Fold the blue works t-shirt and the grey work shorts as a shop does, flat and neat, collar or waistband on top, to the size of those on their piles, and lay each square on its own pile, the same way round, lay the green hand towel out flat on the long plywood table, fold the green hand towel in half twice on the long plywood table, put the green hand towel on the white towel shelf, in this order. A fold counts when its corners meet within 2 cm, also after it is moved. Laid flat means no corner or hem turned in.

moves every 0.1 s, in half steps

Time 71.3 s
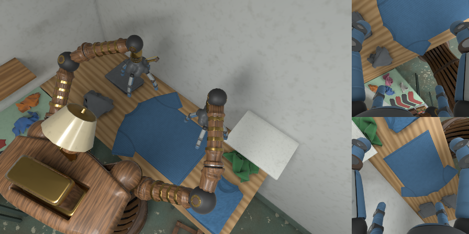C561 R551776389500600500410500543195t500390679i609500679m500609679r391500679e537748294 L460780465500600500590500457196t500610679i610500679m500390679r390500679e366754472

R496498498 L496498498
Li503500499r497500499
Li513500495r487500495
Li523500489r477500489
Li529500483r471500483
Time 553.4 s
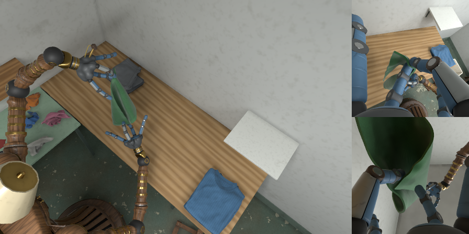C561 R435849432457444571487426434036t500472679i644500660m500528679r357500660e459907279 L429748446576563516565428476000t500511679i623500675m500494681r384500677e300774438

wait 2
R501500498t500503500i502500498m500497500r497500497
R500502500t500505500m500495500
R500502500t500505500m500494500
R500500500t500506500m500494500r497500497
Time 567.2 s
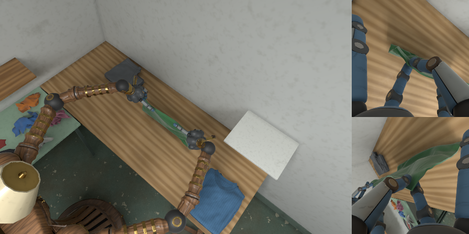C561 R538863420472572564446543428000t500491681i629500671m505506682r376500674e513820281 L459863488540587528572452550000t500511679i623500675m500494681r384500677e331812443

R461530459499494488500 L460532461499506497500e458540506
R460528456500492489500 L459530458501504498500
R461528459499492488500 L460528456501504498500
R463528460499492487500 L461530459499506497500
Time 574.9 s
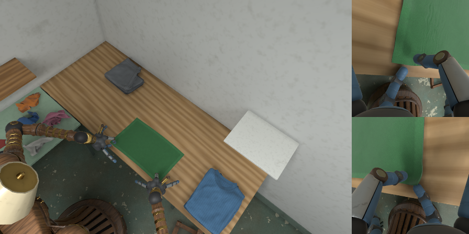C561 R488923357500582558502558418024t500478679i646500658m500522679r360500663e504845217 L400923426553582520577443529024t500522679i646500657m500478679r354500657e260859420

R498490464 L465492485
R499486467 L469488486
R500484476 L477484492
R499478487 L489478495500500500500
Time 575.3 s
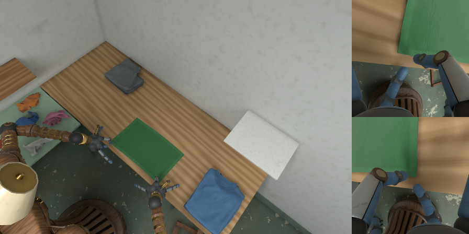C561 R488920351500582558501558418024t500478679i646500658m500522679r360500663e502842210 L395920423554582520577443529024t500522679i646500657m500478679r354500657e253857417

R499470493e509470500 L495470498
R500466496 L495466498e499476513
R499466497 L496466498
R496470498 L496470498
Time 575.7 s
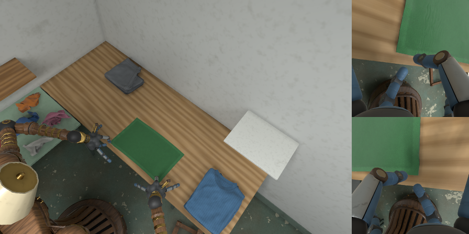C561 R488913350500582557501557418024t500478679i646500658m500522679r360500663e504835209 L394913423553582520577443529024t500522679i646500657m500478679r354500657e253853418

R498480499 L499480497
R500486500 L498488499
L498494499
hold
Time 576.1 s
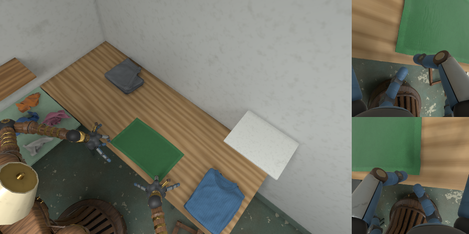C561 R488911350500582557501557418024t500478679i646500658m500522679r360500663e504833209 L394911423553582520577443529024t500522679i646500657m500478679r354500657e253851419

hold
hold
hold
L500498500
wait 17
R501496503499502502500t500494500m500506500 L501496503500498500500t500506500m500494500
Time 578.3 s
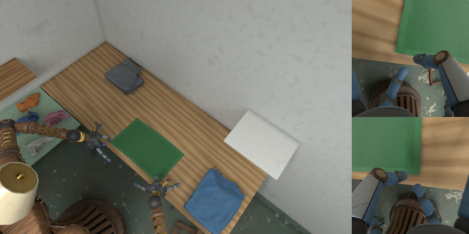C561 R488911350500582557501557418024t500478679i646500658m500522679r360500663e504834209 L394911423553582520577443529024t500522679i646500657m500478679r354500657e253851419

R503494508497506501500t500491500m500509500 L506494507499494502500t500509500m500491500
R508490517495510502500 L515492515496492505500
R515488526492514503500 L523488521495488507500
R521486537488522501500 L532486532493482510500
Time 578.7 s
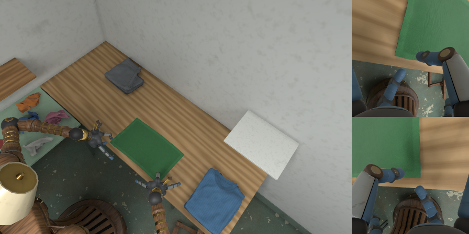C561 R490909354502584554494554416041t500469679i646500658m500530679r360500663e507833215 L397909426550584522576446535041t500531679i646500657m500470679r354500657e259851423

R524484545486526503500 L538484538493478512500
R527484549486528503500 L541484542493478512500
R527486549486528503500 L541486542494478513500
R527488549486526503500 L541488542494478513500
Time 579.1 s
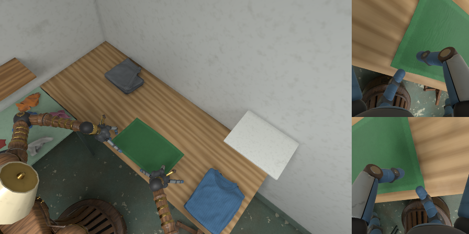C561 R496906365510590543475544414042t500469679i646500658m500531679r360500663e512832233 L406906436537590523574456551042t500531679i646500657m500469679r354500657e276848432

R529490548486526503500 L542490543493478512500
R529492548486528503500 L542492543493478512500
R528494550486528503500 L542494543493478512500
R530496550487526505500 L542496544493478510500
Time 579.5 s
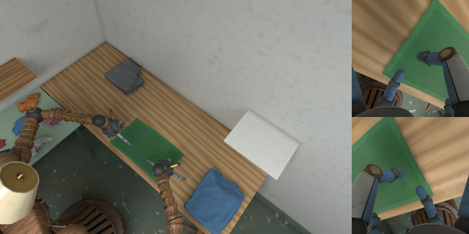C561 R503905375515594530456533417042t500469679i646500658m500531679r360500663e515829253 L415905446524595522567467566042t500531679i646500657m500469679r354500657e294844439

R533498549488526508500 L542498544492478509500
R534500548487526510500 L542500544488478508500
R535502550489526510500 L543502547488478508500
R535506550491526511500 L543508547488478508500
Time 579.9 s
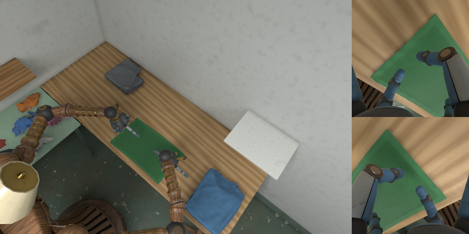C561 R511906387512598517437521425042t500469679i646500658m500531679r360500663e514828271 L424906457514598516557479580042t500531679i646500657m500469679r354500657e310842441

R535510550491526511500 L543510547488478508500
R537512551489526510500 L543510547488478508500
R538514552489526510500 L545512548488478508500
R538516552490526509500 L544516550488478508500
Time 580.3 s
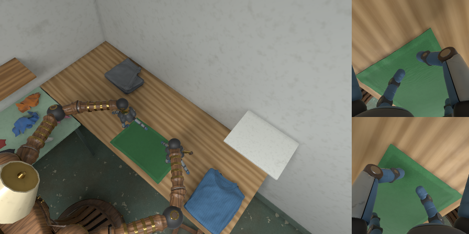C561 R519909398505600506422508438042t500469679i646500658m500531679r360500663e510829289 L434909468505600506543492590042t500531679i646500657m500469679r354500657e328839440

R538518552492526509500 L542518549489478506500
R532516542492522508500 L537516540491480505500
R524514530493516506500 L528512530494486504500
R516508518497512503500 L516508518497492503500
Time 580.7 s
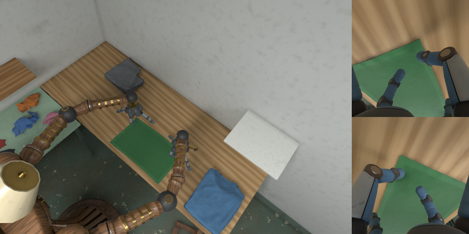C561 R526913408497600499412497452042t500469679i646500658m500531679r360500663e502830307 L442913477500600497529503596042t500531679i646500657m500469679r354500657e346837437

R509504510 L507504510499494502500
R503500503501502498500 L503500503
hold
R499498497500500500500
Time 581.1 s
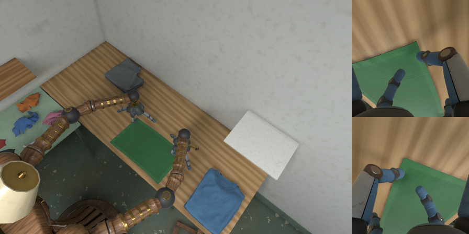C561 R528914410497600498411497455042t500469679i646500658m500531679r360500663e500830310 L443914479499600497527504596042t500531679i646500657m500469679r354500657e349837436

hold
R496498498
hold
R498500499 L498500499
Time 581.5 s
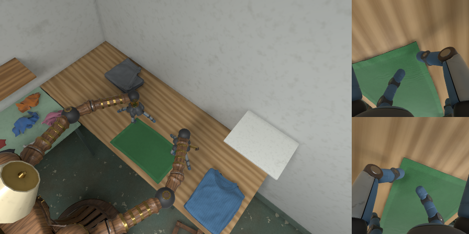C561 R528914410497600498411496455042t500469679i646500658m500531679r360500663e500830311 L443914479499600497527503596042t500531679i646500657m500469679r354500657e349837436

R500504500 L500504500
R502510501 L500510500
R504516502 L502516501
R503522503 L504522502
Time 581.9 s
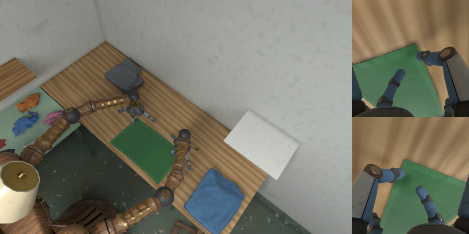C561 R528917410497600498411496455042t500469679i646500658m500531679r360500663e499831312 L444917479499600497527503596042t500531679i646500657m500469679r354500657e350838435

R500526504 L502526501
R501528503 L499528502
R500528500 L499528502
R499524497 L500524500
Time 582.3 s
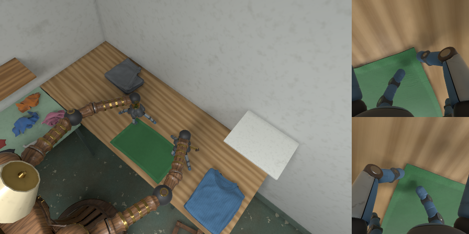C561 R529923412497600498411496455042t500469679i646500658m500531679r360500663e496834315 L444923480499600497527504596042t500531679i646500657m500469679r354500657e353840433

R499516497 L501518498
R499510497 L499510497
R498506499 L497504497
L497502497
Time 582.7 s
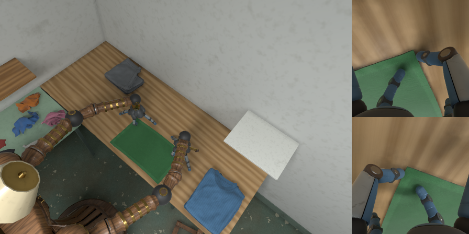C561 R529926412497600498411496455042t500470679i646500658m500531679r360500663e496836316 L445926480499600497527503596042t500531679i646500657m500469679r354500657e354842433

L499500497
hold
hold
Rt500503500m499498500 Lt500497500m500502501
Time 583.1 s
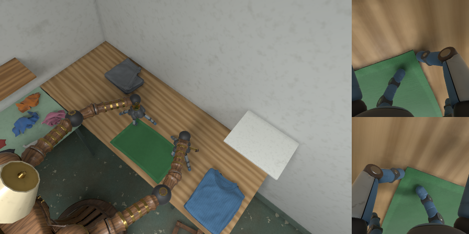C561 R529926412497600498411496455042t500470679i646500658m500531679r360500663e496836316 L445927480499600497527503596042t500531679i646500657m500470678r354500657e354842433

Rt500505500m500496500 Lt500495500m500504501
Rt500505500 Lt500495500m500505500
R497500497t500505500m500496500 Lt500495500m500506500
Rt500505500m500496500 Lt500495500m500506500
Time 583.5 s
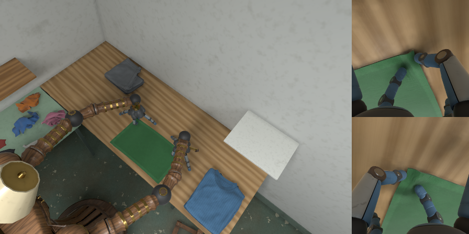C561 R529926412497600498411496455031t500476679i646500658m500527679r360500663e496836316 L445927480499600497527503596030t500524679i646500657m500475679r354500657e354842433

Rt500505500m500496500 Lt500495500m500506500
Rt500505500m500495500 Lt500495500m500506500
Rt500505500m500495500 Lt500495500m500506500
Rt500505500m500495500 Lt500495500m500506500
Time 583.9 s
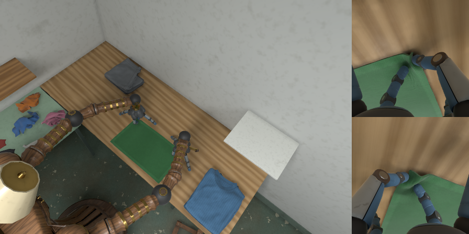C561 R529926412497600498411496455020t500482679i646500658m500522679r360500663e495836316 L445926480499600497527503596017t500518679i646500657m500482680r354500657e354842433

Rt500505500m500495500 Lt500495500m500506500
Rt500505500m500495500 Lt500495500m500506499
Rt500505500m500495500 Lt500495500m500507499
Rt500506500m500495500 Lt500494499m500506499
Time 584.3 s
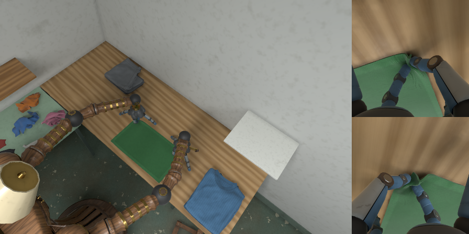C561 R529926412497600498411496455009t500488679i646500658m500517679r360500663e495836316 L445926480499600497527503596005t500512679i646500657m500488679r354500657e354842433

Rt500506500m500495500 Lt500494500m500506500
Rt500506499m500499499 Lt500494499m500501499
Rt500508500m500500499 Lt500493499
Rt500510497i499500501m500489495r495500495 Lt500486492i498500502m500520489r501500501
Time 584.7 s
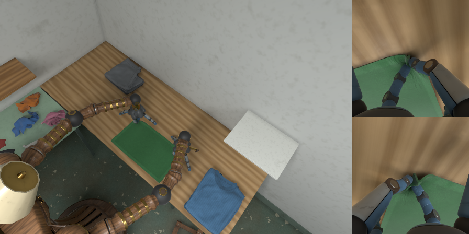C561 R529926412497600498411496455004t500495681i646500658m500518680r360500663e495836316 L445926480499600497527503596002t500508680i646500657m500487680r354500657e354841433

Rt500518487i495500505m500472484r498500498 Lt500477483i495500504m500536475r503500503
Rt500527476i492500506m500457469r502500501 Lt500469475i492500506m500548461r506500505
Rt500531474i492500506m500454464r505500504 Li492500506m500546462r508500506
Ri492500506r505500504 Li492500506r508500506
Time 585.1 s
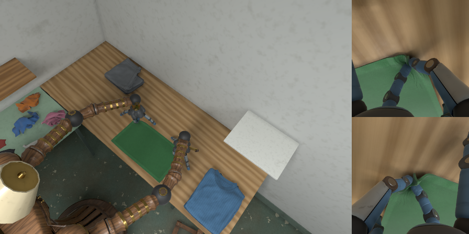C561 R529926412497600498411496455001t500493679i633500668m500514678r367500668e495836316 L445926480499600497527503596000t500508680i637500664m500490680r361500663e354842433

Rt500532476i496500503m500457466r503500502 Li492500505r508500506
Ri498500501r502500502 Li492500505r508500505
Rr502500501 Li492500505r508500505
Ri501500499r502500501 Li494500504r508500505
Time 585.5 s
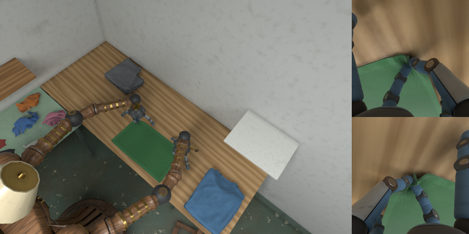C561 R529926412497600498411496455001t500493679i625500673m500514678r371500671e495836316 L445926480499600497527503596000t500509680i628500670m500490680r371500669e354842433

Ri503500498 Li494500504r506500504
Li494500504r506500504
Li493500504r507500504
Li493500504r507500504
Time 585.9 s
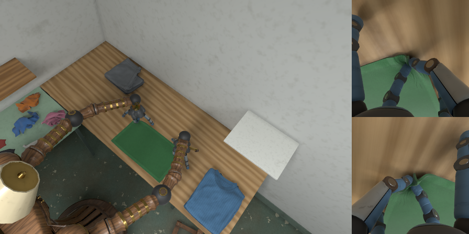C561 R529926412497600498411496455001t500493679i625500673m500514678r376500674e495836316 L445926480499600497527503596000t500509680i620500675m500490680r379500674e354842433

Li494500503r507500503
hold
hold
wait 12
R498496495 L496496498
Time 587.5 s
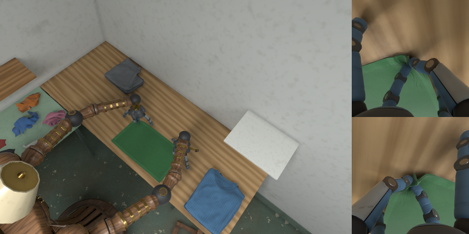C561 R529926412497600498411496455001t500493679i626500673m500514678r376500674e495836316 L445926480499600497527503596000t500509680i616500677m500490680r385500677e354842433

R498492495501500498500 L495492496
R494484493502500496500 L494484493503500499500
R491474490502500496500 L491474490503500497500
R488464484502498495500 L487464485505502498500
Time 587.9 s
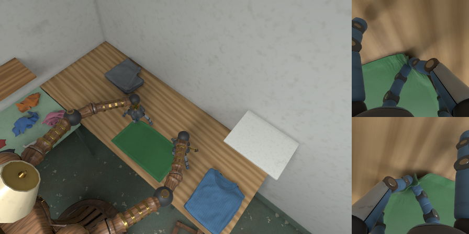C561 R528924411499600499411498455001t500493679i626500673m500514678r376500674e498834312 L444923479500600498527502596000t500509680i616500677m500490680r385500677e350841434

R484458482502498495500 L484460482505504498500
R483458479502494495500 L483460479507506499500
R481462479505490493500 L483462479508508497500
R479464478505490493500 L482464477508510497500
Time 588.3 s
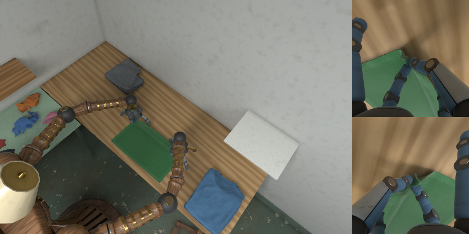C561 R525915407504600502413505451001t500493680i626500673m500514678r376500674e505830302 L441915475502600505531495595000t500509680i616500677m500490680r385500677e340839438

R476466474503490493500 L478466475507510499500
R475468472503490493500 L477468472508512497500
R475472472505488493500 L477472472509512495500e462502507
R475476472508486491500 L474474474510512493500e460506506
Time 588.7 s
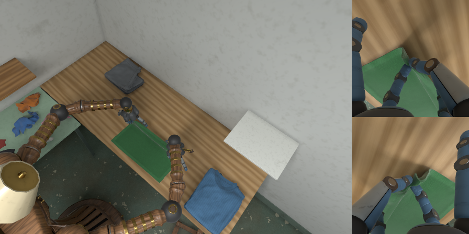C561 R520908401510599507418512444001t500493680i626500673m500514678r376500674e509826292 L436908470505599511539488591000t500509680i616500677m500490680r385500677e330837441

R476478470509484489500 L474478474511514494500e456506505
R476480470509484489500 L473482471514516493500
R476482470509484489500 L476486470514516493500
R474488469512484488500 L475488472513516490500
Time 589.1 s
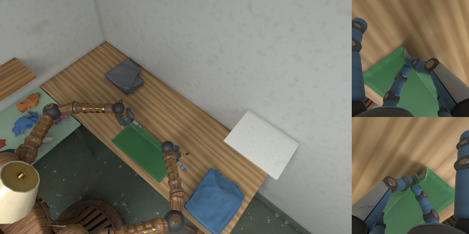C561 R515904395518597516427524436001t500493680i626500673m499514678r376500674e513824280 L431904464512597521548476584000t500509680i616500677m500490680r385500677e318838442

R473492471512484488500 L475490472513516490500
R473494471509484489500 L475494472512516492500
R476496470511484490500 L474496474512516492500
R478500471513484490500 L474500475513518490500
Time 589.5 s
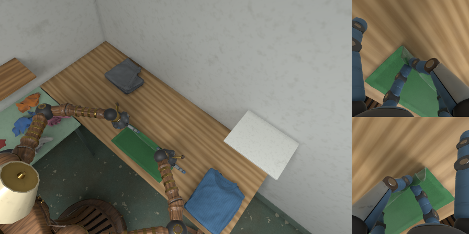C561 R510903389524593527438537430001t500493680i626500673m499514678r376500674e515823268 L426902458522593529556464574000t500509680i616500677m500490679r385500677e306839441

R478502471513484490500 L474504474511518490500
R478506471512484492500 L476506474509516489500
R478510471512484492500 L476508476509516489500
R479512473513482490500 L476512476509518489500
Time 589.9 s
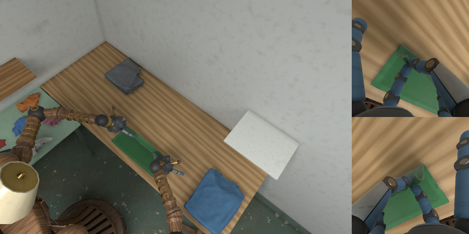C561 R506904383526588539450547428001t500493680i626500673m499513678r376500674e516827256 L422904453534588533562453563000t500509680i616500677m499490679r385500677e294843439

R479514473513482490500 L476516476512518488500
R480516471512484492500 L476518476512516488500
R478520471512484492500 L476520476509516489500
R478524471511482494500 L476522474507518490500
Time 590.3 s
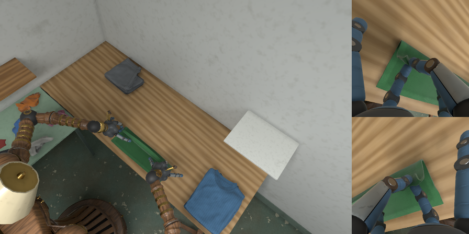C561 R501908378526582551463557427001t500493680i626500673m499513678r376500674e514832243 L417908448546582535565442550000t500509680i616500677m499491679r385500677e281849434

R478526471511482496500 L474526475507518490500
R480528471511484496500 L474528475507516490500
R478528471511484496500 L476530474504516491500
R480530471510486498500 L476530476503514493500
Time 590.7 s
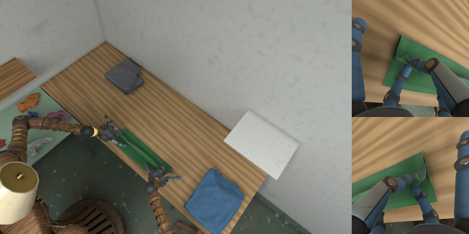C561 R496914372522577561475564428001t500493680i626500673m498513678r376500674e511839231 L412914442556576532566436538000t500509680i616500677m499491679r385500677e269854427

R479530473510488498500 L477530477503512493500
R481526479 L480526480502506495500
R488520484503498499500 L485522485502502496500
R491514490 L491514492
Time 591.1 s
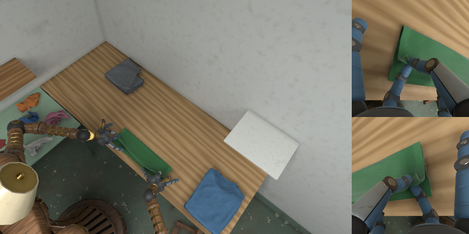C561 R493920367519573565480568430001t500493680i626500673m498513678r376500674e506845223 L409920438561573531565432533000t500509680i616500677m499491679r385500677e262859421

R494508493 L493508495
R497502497 L497502497
hold
hold
hold
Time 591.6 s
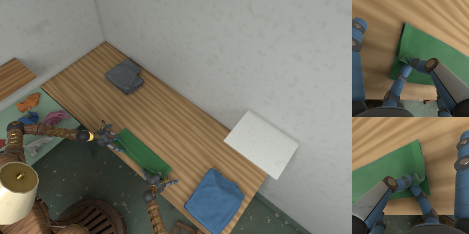C561 R492921366519573565480568429001t500493680i626500673m498513678r376500674e506847222 L408921438561573531565432533000t500509680i616500677m499491679r385500677e261860420

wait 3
R499500497 L497500497
hold
R498500499 L495500496
R498502499e502500505 L492502492e498498499
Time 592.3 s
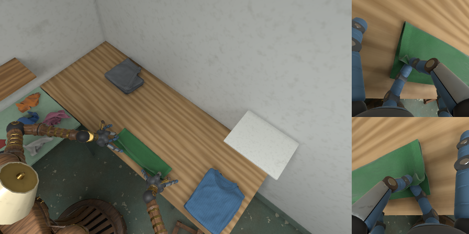C561 R492921366519573565480568429001t500493680i626500673m498513678r376500674e506847222 L407921437561573531565432533000t500509680i616500677m499491679r385500677e261860420

R498504499e500500504 L490504489e495500498
R499504497e501502503 L490504489e493504495
R499504497e499504502 L491504492e495504496
Re499504502 L492504492e497502497
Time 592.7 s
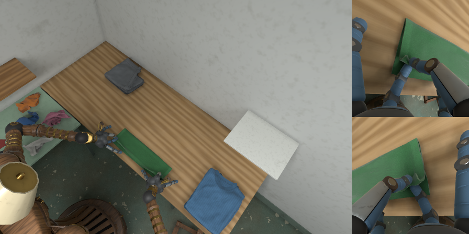C561 R492922366519573565480568429001t500493680i626500673m498513678r376500674e506847222 L406922435561573531565432533000t500509680i616500677m499491679r385500677e259861419

R498500499 L493502495
L495500496
hold
hold
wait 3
